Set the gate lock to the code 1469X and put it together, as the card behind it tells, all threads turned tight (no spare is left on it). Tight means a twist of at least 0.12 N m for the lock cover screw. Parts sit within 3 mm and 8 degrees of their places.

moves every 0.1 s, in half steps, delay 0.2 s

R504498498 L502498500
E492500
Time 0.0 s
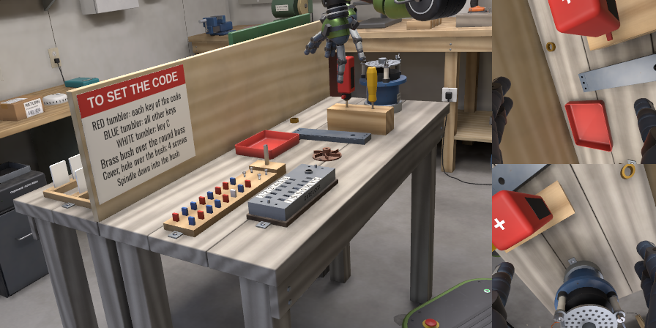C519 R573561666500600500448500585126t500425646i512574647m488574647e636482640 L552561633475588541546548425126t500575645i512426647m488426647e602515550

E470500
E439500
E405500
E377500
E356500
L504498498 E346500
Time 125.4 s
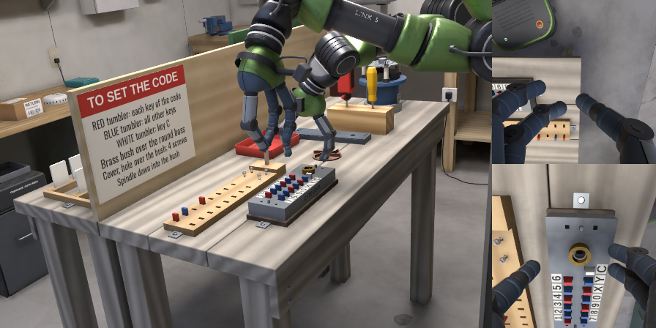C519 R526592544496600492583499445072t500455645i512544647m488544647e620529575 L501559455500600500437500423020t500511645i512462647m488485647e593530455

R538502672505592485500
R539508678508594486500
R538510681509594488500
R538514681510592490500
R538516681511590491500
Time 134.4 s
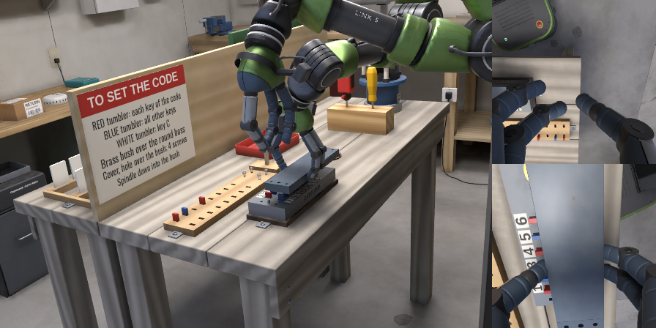C519 R517594512504600500583497444051t500467644i512535646m488535647e594531559 L501559455500600500437500423020t500511645i512462647m488485647e593530455

R472510520
R469514522501500502500
R475516517
R484516512
R492512507
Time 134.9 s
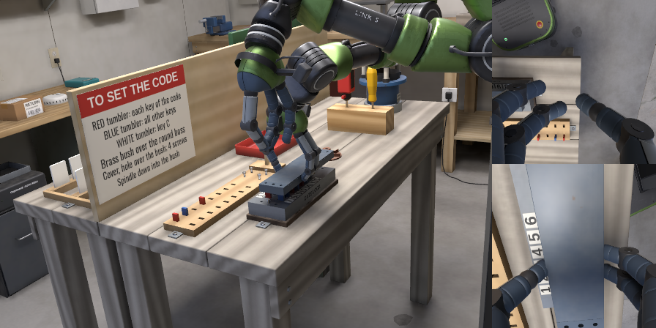C519 R512597515504600500583497444051t500467644i512535646m488535647e592531558 L501559455500600500437500423020t500511645i512462647m488485647e593530455

hold
hold
hold
Rt500543480m500461485
hold
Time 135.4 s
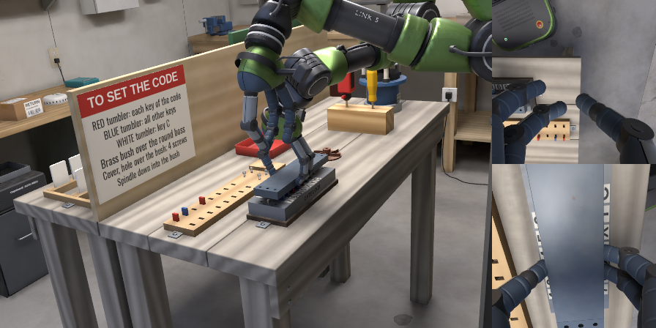C519 R511599516503600500583498444051t500467644i512535646m488534647e591530558 L501559455500600500437500423020t500511645i512462647m488485647e593530455

hold
R503502501
R503506501
R503510501
R502512499
R502514499
R503514501
R503512501
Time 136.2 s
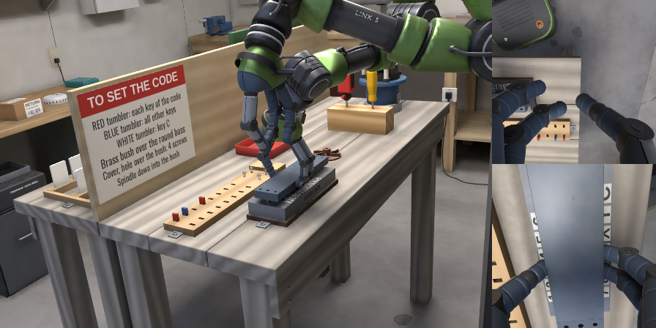C519 R511600515503600500583498444051t500467644i512535646m488534647e591530558 L501559455500600500437500423020t500511645i512462647m488485647e593530455

hold
hold
hold
hold
R503500501499500498500t500530490i500473493m500473492
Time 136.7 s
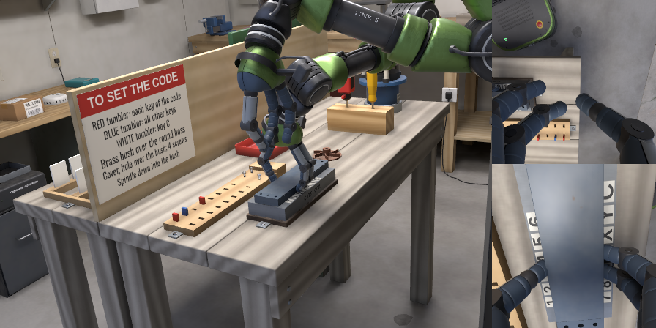C519 R511603515503600500583498444051t500467644i512535646m488535647e591530558 L501559455500600500437500423020t500511645i512462647m488485647e593530455

Rt500507499i500493499m500493499
R501500502t500499500i500501500m500501500
Rt500498500i500502500m500502500
R501500502t500497500i500503500m500503500
Rt500495500i500504500m500504500
Rt500489501i500508500m500508500
Rt500488501i500506500m500506500
Rt500489501
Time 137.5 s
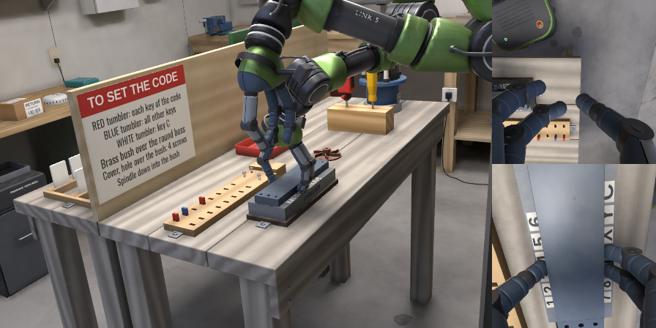C519 R511602515504600500583497444062t500461644i512541647m488541647e591530558 L501559455500600500437500423020t500511645i512462647m488485647e593530455

Rt500496501i500501500
Rt500501500
Rt500503500
R503490501t500503500i500497500m500497500
R503470501i500499500m500500499
R504450507501502502500t500501500i500501500m500501500 L502502508500504500500
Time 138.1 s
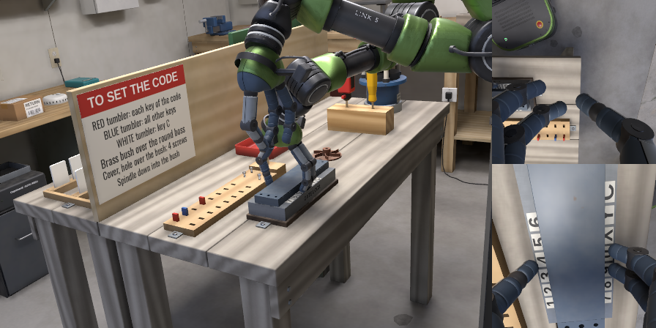C519 R511603515504600500583497444074t500453645i512544647m488544647e591530558 L501559455500600500437500423020t500511645i512462647m488485647e593530455

R510436526501506502500i500501500m500501500 L501508530500512500500
R520436555501514502500 L499518558500524500500
R532444597501526502500 L495530597500540500500
R541452633502536503500 L493542630500554500500
R549458659502544503500 L490550653500568500500
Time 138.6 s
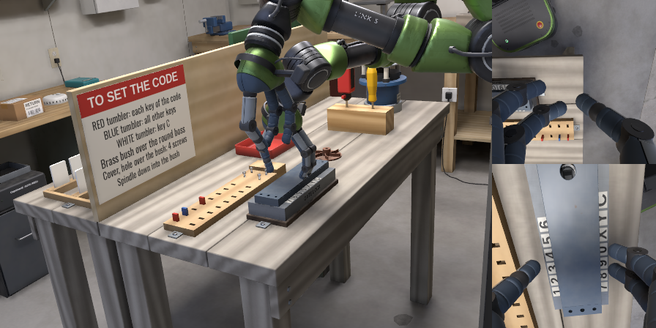C519 R513592522503600500579498439072t500455645i512544647m488544647e595531562 L500561461500600500429500429020t500511645i512462647m488485647e593529454

R553458670502550503500 L491558666501574502500
R555456674501556502500 L491562671501578502500
R553454675501560502500 L489564672503578501500
R551452676500562500500 L489566672503576501500
R550452676502562499500 L488568670502574499500
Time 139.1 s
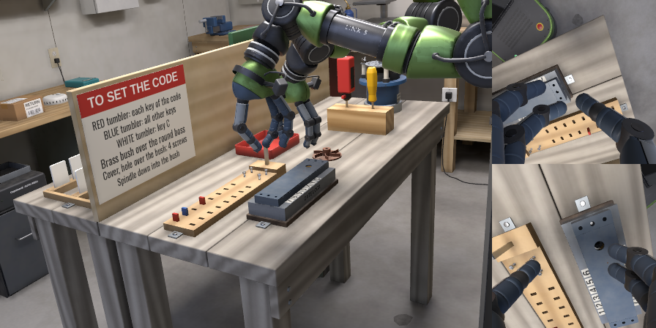C519 R523584553501600499555499417072t500455645i512544647m488544647e612530570 L498572492500600499405500469020t500511645i512462647m488485647e586530451

R550454676502564496500 L488570670502572499500
R550456677502564496500 L487570671503572501500
R556458675502564496500 L487570668503570501500
R561458672503560498500 L490566660503568501500
R569462661504556500500 L492560640503560501500
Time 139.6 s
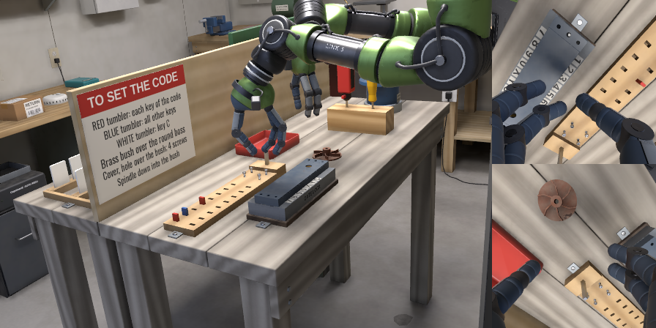C519 R531576584502600498521498402072t500455645i512544647m488544647e620529564 L496584521500600499401500513020t500511645i512462647m488485647e573531460

R571466646505550502500 L494554611503548501500
R563474616505540504500 L498548570503530501500
R552480583505528504500 L499542535
R532488548504516502500
L501514502
